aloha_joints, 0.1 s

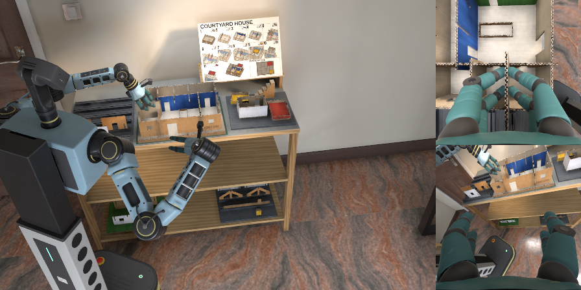R joints -44 36 82 127 -58 94 -116, 283 -396 270, 57 62 -54, 55 -78 -32, 112, tips 19 -66 131, 19 66 131, -19 66 131, -19 -66 131. L joints 82 16 -82 67 -97 66 -100, 608 -17 136, 24 -36 -90, -87 -49 -4, 0, tips 19 4 130, 19 -9 130, -19 -8 130, -19 6 130. Torso joints 675. Base. Camera -777 -1012 1307, 69 32 -65, 39 -92 -4
[1.428, 0.272, -1.433, 1.173, -1.693, 1.154, -1.753, 0.00, 0.019, 0.004, 0.130, 0.019, -0.009, 0.130, -0.019, -0.008, 0.130, -0.019, 0.006, 0.130, -0.773, 0.635, 1.422, 2.223, -1.016, 1.635, -2.018, 1.00, 0.019, -0.066, 0.131, 0.019, 0.066, 0.131, -0.019, 0.066, 0.131, -0.019, -0.066, 0.131, 0.675, 0.000, 0.000, 0.000]

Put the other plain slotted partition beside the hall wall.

[1.419, 0.272, -1.437, 1.169, -1.697, 1.144, -1.756, 0.00, 0.019, -0.021, 0.114, 0.019, 0.027, 0.104, -0.019, 0.028, 0.104, -0.019, -0.028, 0.103, -0.773, 0.635, 1.422, 2.223, -1.016, 1.635, -2.018, 1.00, 0.019, -0.066, 0.131, 0.019, 0.066, 0.131, -0.019, 0.066, 0.131, -0.019, -0.066, 0.131, 0.675, 0.000, 0.000, 0.000]
